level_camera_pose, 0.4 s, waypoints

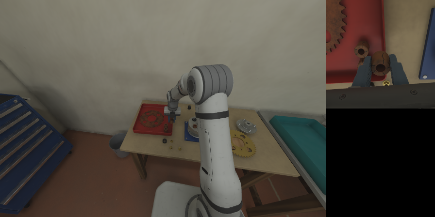R 64 612 544, 0 100 0, 100 -1 -7, 28. Base. Head 10 42. Camera 703, 0 67 74, 100 0 0
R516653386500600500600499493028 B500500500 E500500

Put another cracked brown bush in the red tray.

R508665397500600500600500491000 E499500
